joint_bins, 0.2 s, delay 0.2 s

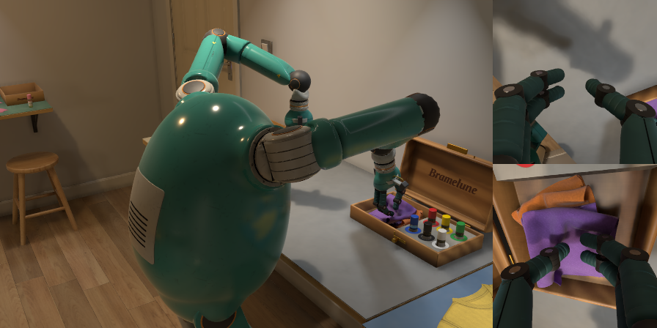R joints 110 33 -110 87 85 -51 -100, 548 -38 54, 28 1 -96, -96 -2 -28, 12, tips 0 -15 145, 12 14 146, -12 14 146. L joints 119 80 -109 121 -78 68 29, 404 253 173, 0 0 -100, 87 -49 0, 24, tips 0 21 146, 12 -20 147, -12 -20 147. Torso joints 462. Base. Camera -540 -1087 796, 45 81 -37, 87 -50 -2

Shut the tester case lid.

132 117 131 118 136 124 126 24 128 128 128 128 128 128 128 128 128 128 128 128 128 128 128 128 49 128 128 128 128 128 128 128 128 128 128 128 128 128
